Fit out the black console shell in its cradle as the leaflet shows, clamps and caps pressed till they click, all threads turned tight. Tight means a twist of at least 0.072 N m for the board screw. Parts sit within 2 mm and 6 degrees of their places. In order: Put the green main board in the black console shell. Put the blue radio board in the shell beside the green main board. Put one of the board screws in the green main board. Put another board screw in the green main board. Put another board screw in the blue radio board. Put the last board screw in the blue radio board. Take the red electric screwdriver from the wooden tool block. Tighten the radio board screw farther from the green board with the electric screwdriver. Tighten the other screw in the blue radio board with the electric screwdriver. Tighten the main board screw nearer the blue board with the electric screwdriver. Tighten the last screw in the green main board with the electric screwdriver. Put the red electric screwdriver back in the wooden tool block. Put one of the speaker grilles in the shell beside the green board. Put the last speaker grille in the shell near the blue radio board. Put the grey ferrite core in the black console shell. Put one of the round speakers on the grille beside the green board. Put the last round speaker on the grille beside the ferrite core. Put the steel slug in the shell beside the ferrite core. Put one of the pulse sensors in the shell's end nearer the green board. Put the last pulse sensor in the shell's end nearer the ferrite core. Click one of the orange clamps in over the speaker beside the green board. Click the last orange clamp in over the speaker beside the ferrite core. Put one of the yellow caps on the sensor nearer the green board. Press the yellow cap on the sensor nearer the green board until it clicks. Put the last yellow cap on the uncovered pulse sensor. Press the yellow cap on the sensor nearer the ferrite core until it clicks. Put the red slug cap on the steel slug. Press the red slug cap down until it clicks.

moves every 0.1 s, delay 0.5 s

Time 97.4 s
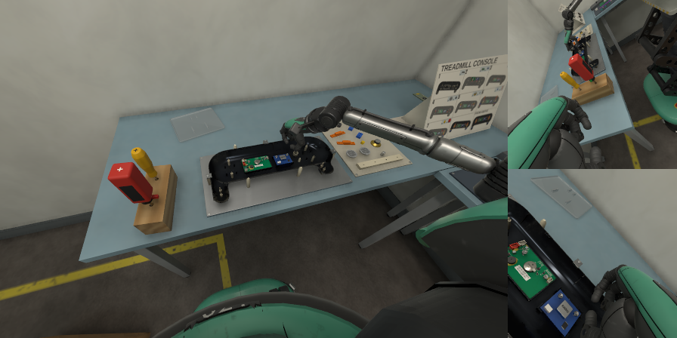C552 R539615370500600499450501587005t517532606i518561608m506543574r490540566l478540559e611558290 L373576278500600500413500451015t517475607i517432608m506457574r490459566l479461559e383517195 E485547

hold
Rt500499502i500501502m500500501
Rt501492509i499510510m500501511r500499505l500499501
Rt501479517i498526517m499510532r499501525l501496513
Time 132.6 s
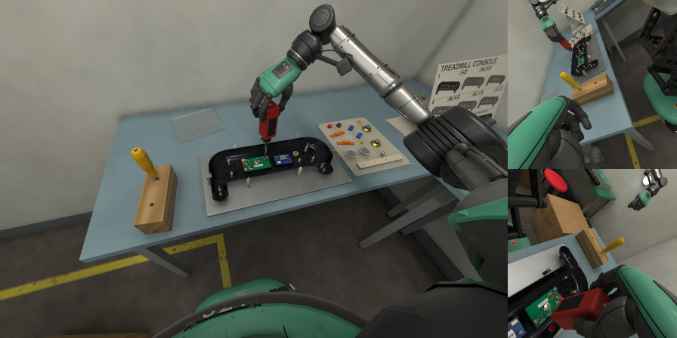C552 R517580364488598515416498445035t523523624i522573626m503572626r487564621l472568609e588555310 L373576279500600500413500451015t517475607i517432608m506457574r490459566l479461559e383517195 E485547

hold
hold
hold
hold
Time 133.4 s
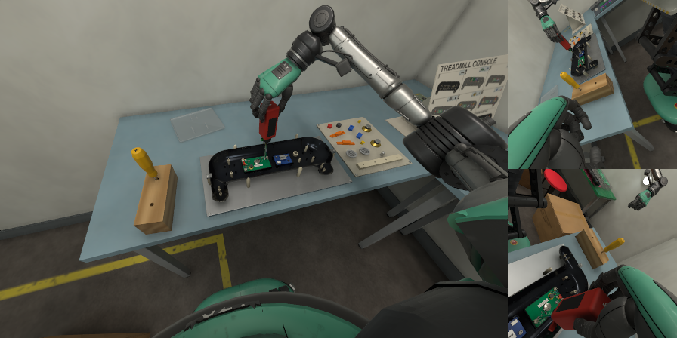C551 R517580364488598515416498445035t523523624i522573626m503572626r487564621l472568609e588555311 L373576279500600500413500451015t517475607i517432608m506457574r490459566l479461559e383517195 E485547

hold
R501506500
hold
hold
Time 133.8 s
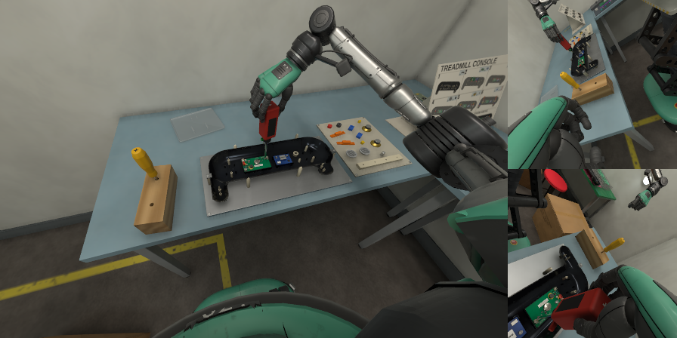C552 R517580364488598515416498445035t523523624i522573626m503572626r487564621l472568609e588555310 L373576279500600500413500451015t517475607i517432608m506457574r490459566l479461559e383517195 E485547

R500506501
hold
Rt501540483i498474491r501495499
hold
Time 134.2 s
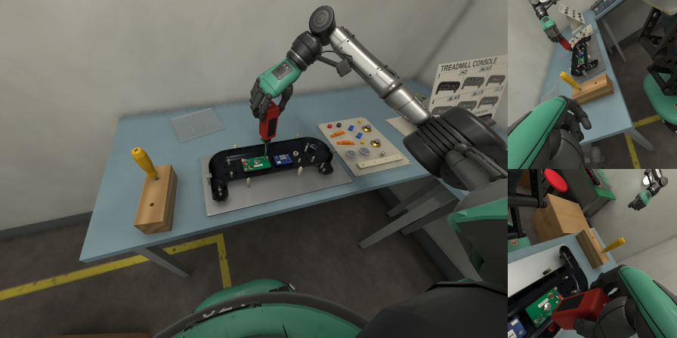C552 R517580364488598515416498445035t523523624i522573626m503572626r487564621l472568609e588555310 L373576279500600500413500451015t517475607i517432608m506457574r490459566l479461559e383517195 E485547

hold
R500506500t499540483m501488496r501498499
hold
hold
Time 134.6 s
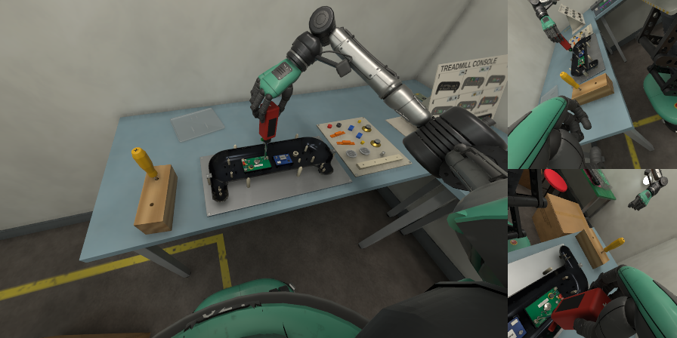C551 R517580364488598515416498445035t523523624i522573626m503572626r487564621l472568609e588555310 L373576279500600500413500451015t517475607i517432608m506457574r490459566l479461559e383517195 E485547

hold
R501506500t497539484r501496499
hold
hold
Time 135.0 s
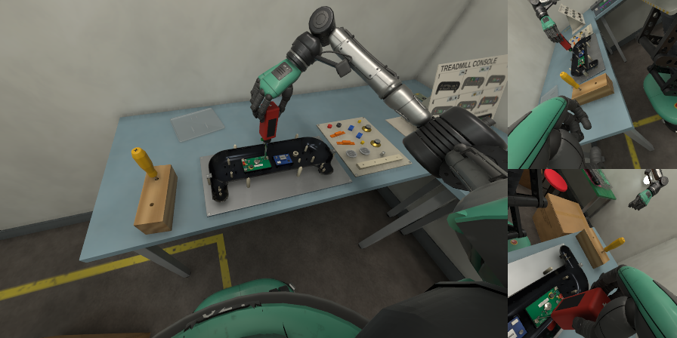C552 R517580364488598515416498445034t525523624i520573626m503571626r487563621l472568609e588555310 L373576279500600500413500451015t517475607i517432608m506457574r490459566l479461559e383517195 E485547

R500506501
hold
R500506501499500500500
hold
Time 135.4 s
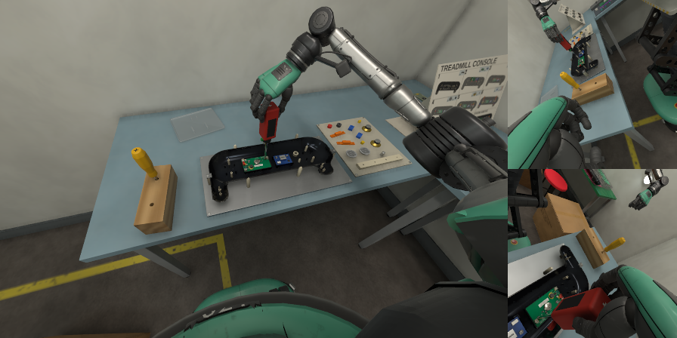C552 R517581364489598515416499445034t525523624i520573626m503571626r487564621l472568609e588555310 L373576279500600500413500451015t517475607i517432608m506457574r490459566l479461559e383517195 E485547

Rt502541483i500476493r501494498
hold
Rt511543482i499479494r501494498
hold
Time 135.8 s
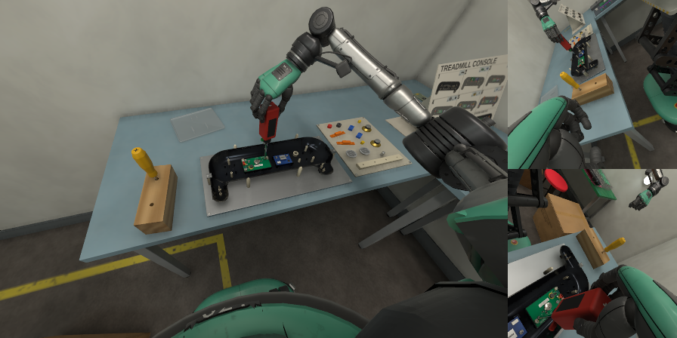C551 R517581364488598515417498445035t522523624i520573626m503572626r487564621l472568609e588556310 L373576279500600500413500451015t517475607i517432608m506457574r490459566l479461559e383517195 E485547

Rt519545481i497483495m499485496
Rt520545481
R500505501t521545480
hold
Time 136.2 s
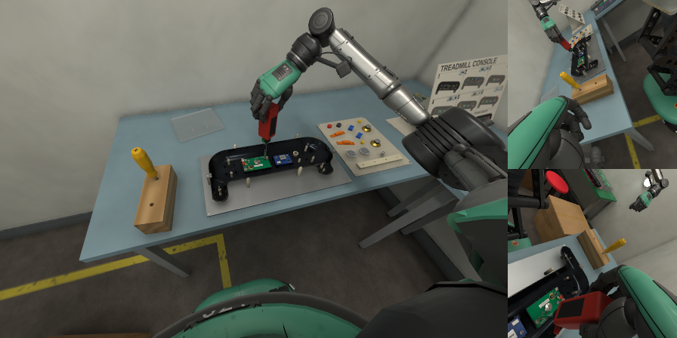C551 R517581364488598514417498444036t510520624i523569625m504574625r487565621l472568609e588556311 L373575279500600500413500451015t517475607i517432608m506457574r490459566l479461559e383517195 E485547

hold
hold
hold
hold
hold
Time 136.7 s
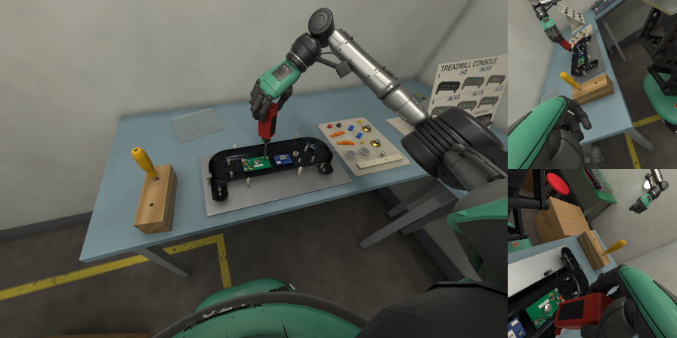C552 R517581364487598514418497443036t509520624i522568625m505574625r487565621l472568609e588556311 L373576279500600500413500451015t517475607i517432608m506457574r490459566l479461559e383517195 E485547

R501503501
R501499501
R501497501
hold
Rt519545480i498481494m498484496
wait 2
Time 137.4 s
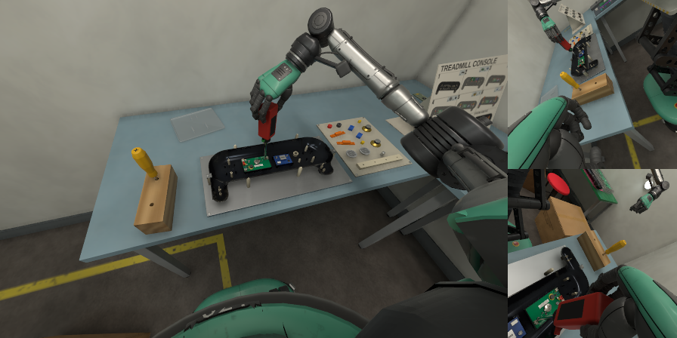C552 R517581364487598514418498443036t510520624i522569625m504574625r487565621l472568609e587555311 L373576278500600500413500451015t517475607i517432608m506457574r490459566l479461559e383517195 E485547

hold
R501497500501497500500
R501497500501492500500
R501498501500490500500
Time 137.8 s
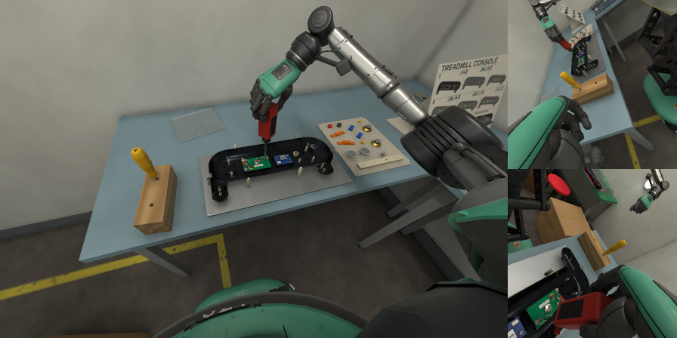C552 R517581364488598513418498443037t511520624i522569625m504574626r487565621l472568609e587555310 L373575278500600500413500451015t517475607i517432608m506457574r490459566l479461559e383517195 E485547

R501498501500489500500t516544480i498478494m500486496r500497499
R501498500500489501500i498477493m501486496r500499499
R501498499500490501500t512543481r500501500
R501497499500494500500
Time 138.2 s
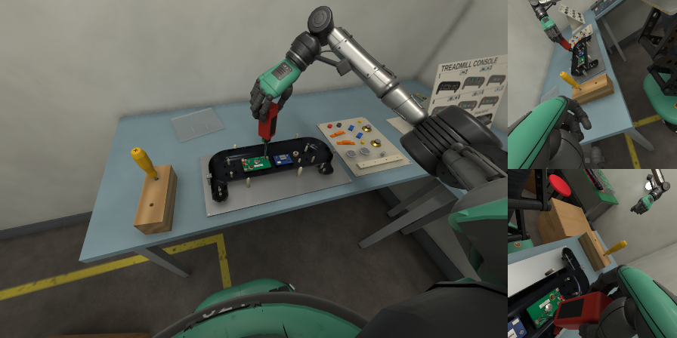C552 R517581364487598513420498440037t513520624i522570625m503574626r487564621l472568609e587555311 L373575278500600500413500451015t517475607i517432608m506457574r490459566l479461559e383517195 E485547

R500495499
R500493499
R500490499
R500487499
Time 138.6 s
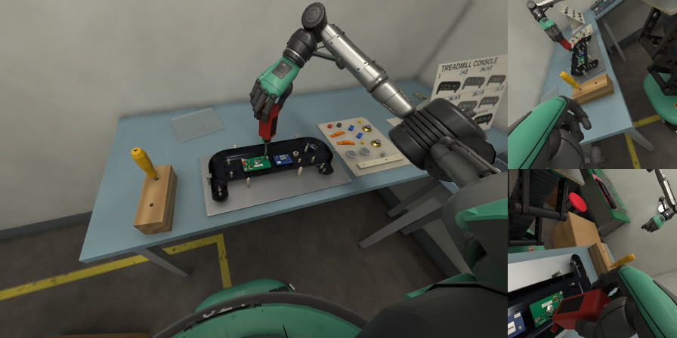C552 R518580364484598509435497424035t521522624i520573626m502573626r487562620l472568609e580553314 L373576278500600500413500451015t517475607i517432608m506457574r490459566l479461559e383517195 E485547

R499483499t497539483i500473492m502485495r501502501
R494480497501506501500
R488478494501511501500
R483492490500514499500
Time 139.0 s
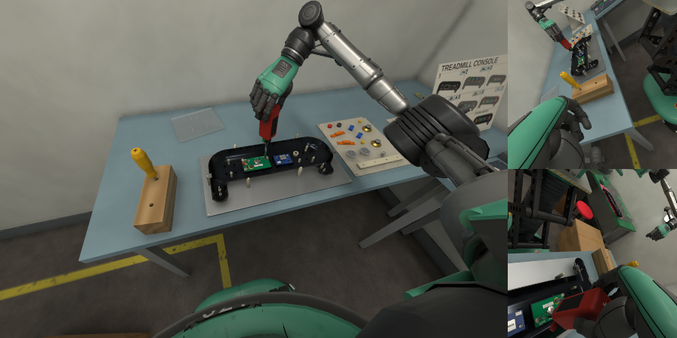C552 R518580364484598509438497421035t523523624i520574626m502573626r487562621l472568609e579553314 L373576278500600500413500451015t517475607i517432608m506457574r490459566l479461559e383517195 E485547

R479500491501516500500e510505495
R479502493501518500500
R480502494500517500500
R484504494500512500500
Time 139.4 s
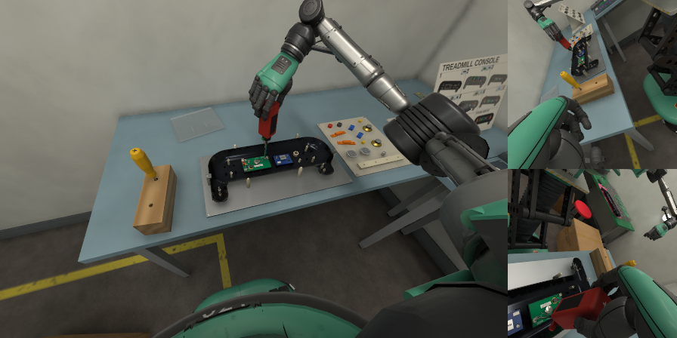C552 R516576364483598510436497423035t522524624i521574626m503573626r487563621l472568609e579552314 L373575278500600499413500451015t517475607i517432608m506457574r490459566l479461559e383517194 E485547

R490506495501508500500
R496504497
R499501499500501501500
hold
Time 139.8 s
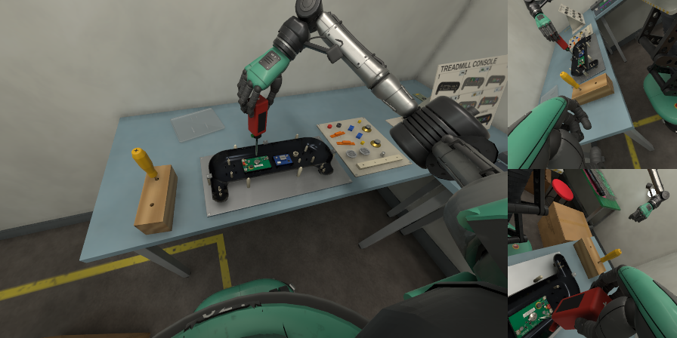C552 R507574361488598515418498443035t522524624i521574626m504574626r487563621l472568609e583554313 L373576278500600500413500451015t517475607i517432608m506457574r490459566l479461559e383517195 E485547

Rt500539483
hold
hold
R501499500
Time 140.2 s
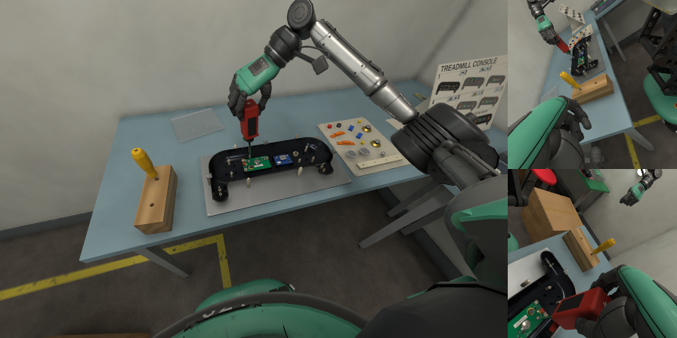C552 R503576360490598517413499451035t521524624i521574626m504574626r487563621l472568609e584555312 L373576279500600500413500451015t517475607i517432608m506457574r490459566l479461559e383517195 E485547

hold
hold
hold
R500500499
R499502498t501539483
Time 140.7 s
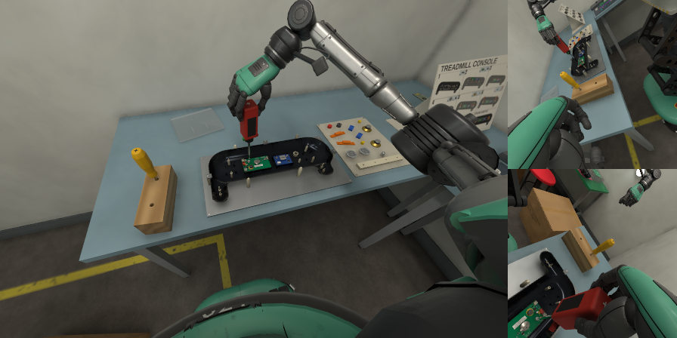C552 R503576360489598516413498451035t522524624i521574626m504574626r487563621l472568609e584556312 L373576279500600500413500451015t517475607i517432608m506457574r490459566l479461559e383517195 E485547

R499502498
R499502499
hold
hold
hold
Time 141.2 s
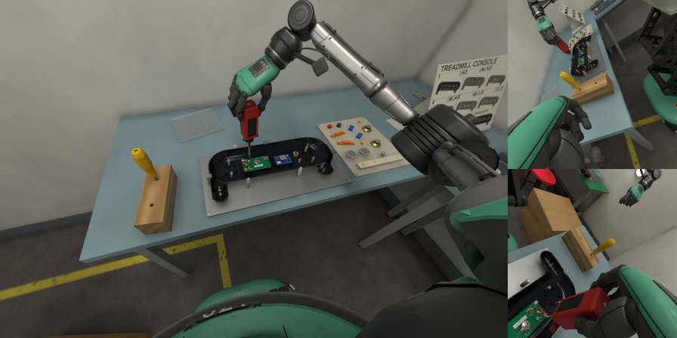C552 R503577360489598516413498451035t522524624i521574626m504574626r487563621l472568609e584556312 L373576278500600500413500451015t517475607i517432608m506457574r490459566l479461559e383517195 E485547

R501499499
R501500500
R500501500
R500502500
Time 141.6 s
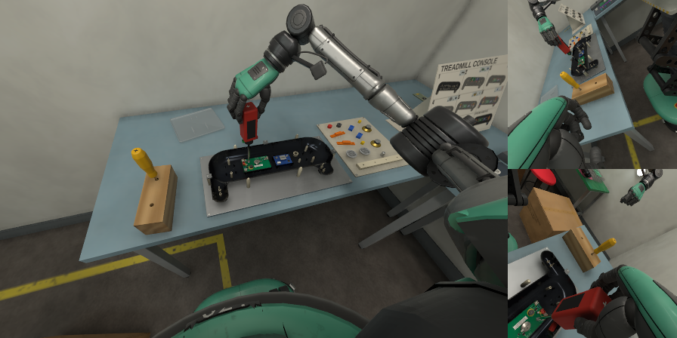C552 R503578360489598516413498451035t522524624i521574626m504573626r487563621l472568609e584556312 L373576278500600500413500451015t517475607i517432608m506457574r490459566l479461559e383517195 E485547

R500503499
R500504499
R501504499
R501505500
hold
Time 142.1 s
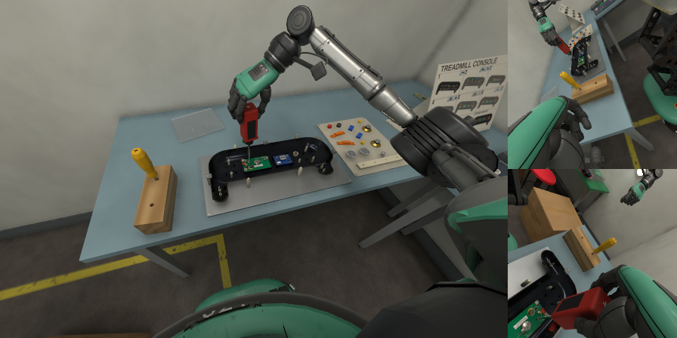C552 R503579360489598516413498451035t522524624i521574626m504573626r487563621l472568609e584557312 L373576278500600500413500451015t517475607i517432608m506457574r490459566l479461559e383517195 E485547

hold
hold
R500506500
hold
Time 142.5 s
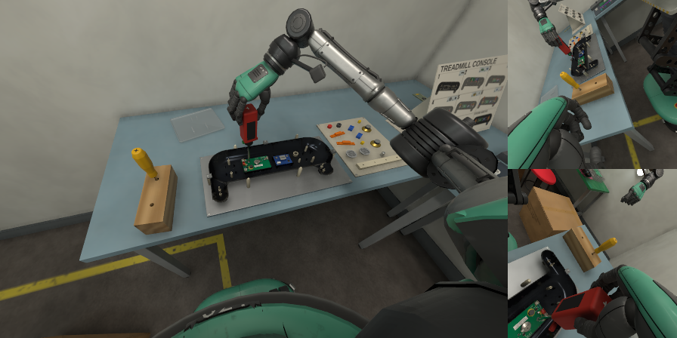C551 R503580360488598517413498451035t522524624i521574626m504573626r487563621l472568609e584557312 L373576279500600500413500451015t517475607i517432608m506457574r490459566l479461559e383517195 E485547

hold
Rt502538483
R501506501
hold
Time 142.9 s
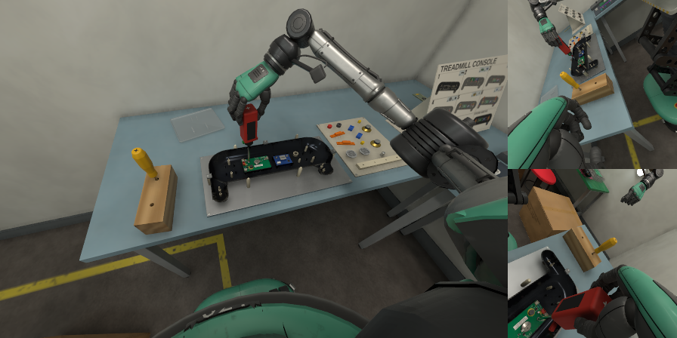C551 R503580360488598517413498451035t522524624i521574626m504573626r487563621l472568609e584557312 L373576279500600500413500451015t517475607i517432608m506457574r490459566l479461559e383517195 E485547

hold
hold
hold
hold
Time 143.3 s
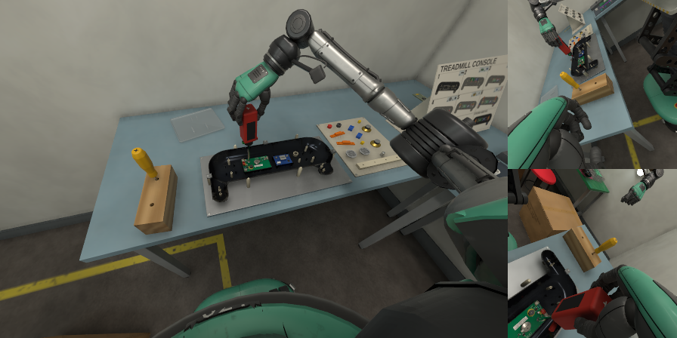C551 R503580360488598517413498451035t523524624i521574626m504573626r487563621l472568609e584557312 L373576279500600500413500451015t517475607i517432608m506457574r490459566l479461559e383517195 E485547

R501506500t499538484
hold
hold
hold
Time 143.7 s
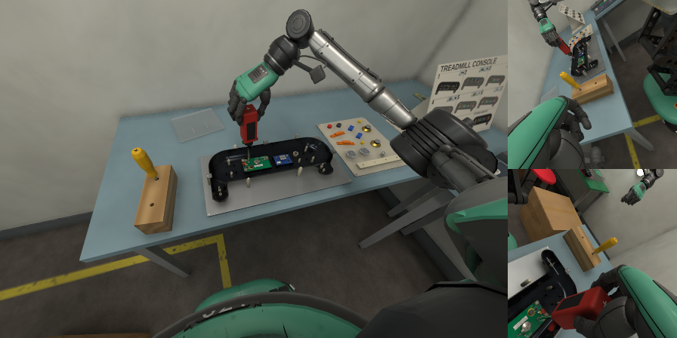C551 R503580360488598517413498451034t524525623i521575626m504573626r487563621l472568609e584557312 L373576279500600500413500451015t517475607i517432608m506457574r490459566l479461559e383517195 E485547

hold
hold
hold
R500506501
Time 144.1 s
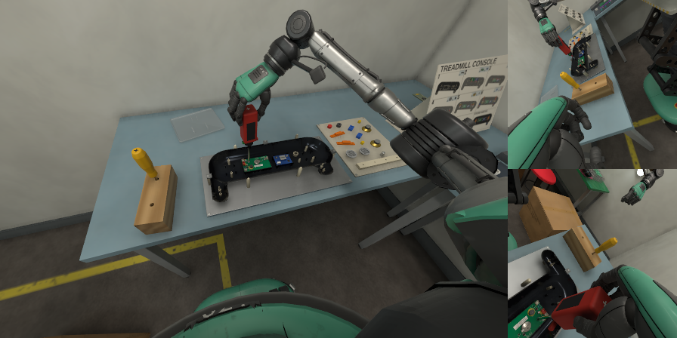C551 R503580360488598517413498451034t524525624i520575626m504573626r487563621l472568609e584557312 L373576279500600500413500451015t517475607i517432608m506457574r490459566l479461559e383517195 E485547

hold
R501506500
hold
Rt498538484i500472491m501486495r500501500
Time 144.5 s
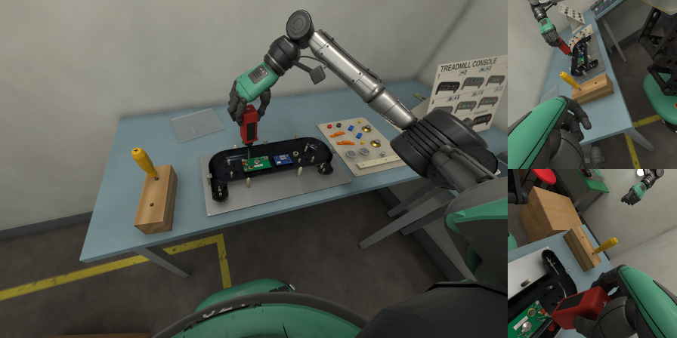C551 R503580360488598517413498451034t524525624i520575626m504573626r487563621l472568609e584557312 L373576279500600500413500451015t517475607i517432608m506457574r490459566l479461559e383517195 E485547

hold
R500507501
Rr501499499
hold
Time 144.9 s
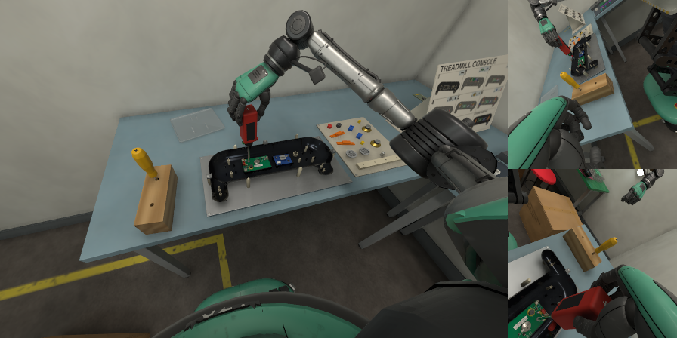C551 R503580360488598517413498451034t524525624i520575626m504573626r487563621l472568609e584557312 L373576279500600500413500451015t517475607i517432608m506457574r490459566l479461559e383517195 E485547

Rr501497499
hold
hold
hold
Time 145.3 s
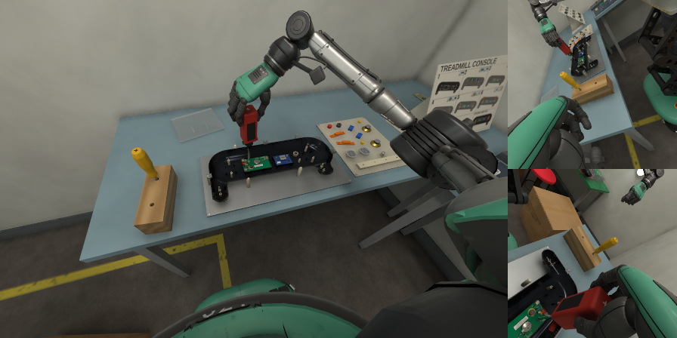C551 R503580360488598517413498451035t523524624i522575626m504574626r487563621l472568609e584557312 L373576279500600500413500451015t517475607i517432608m506457574r490459566l479461559e383517195 E485547

R501507500
hold
hold
hold
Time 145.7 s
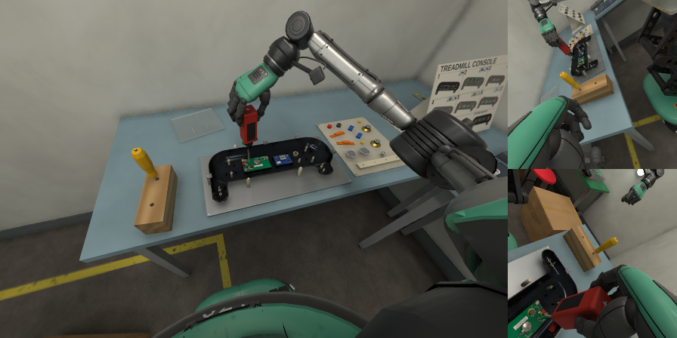C551 R503580360488598517413498451035t523524624i522574626m504574626r488563620l472568609e584557312 L373576279500600500413500451015t517475607i517432608m506457574r490459566l479461559e383517195 E485547

hold
hold
hold
hold
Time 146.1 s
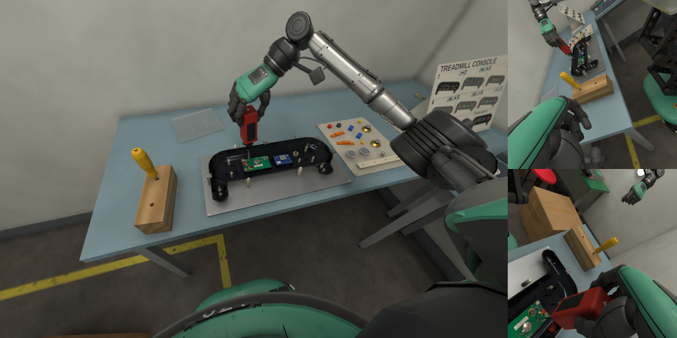C551 R503581360488598517413498451035t523524624i522574626m504574626r488562620l472568609e584558312 L373576279500600500413500451015t517475607i517432608m506457574r490459566l479461559e383517195 E485547

hold
Rt502539484i498473492
hold
R501506501t505540483i498474492
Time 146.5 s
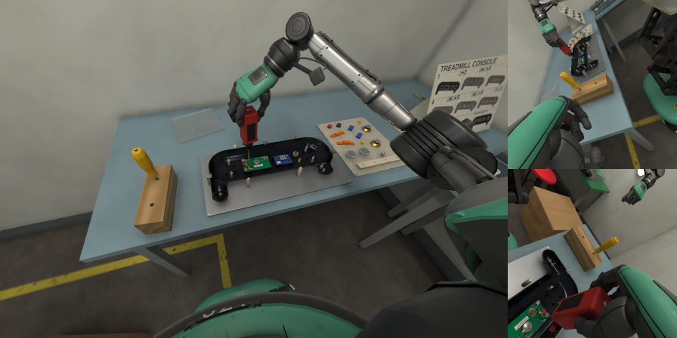C551 R503581360488598517413498451035t522524624i522574626m504574626r488562620l472568609e584558312 L373576279500600500413500451015t517475607i517432608m506457574r490459566l479461559e383517195 E485547

Rt508540482i498475492r501495499
hold
Rt514542481i498477493m499483495r501494498
Rt514542481r500496499
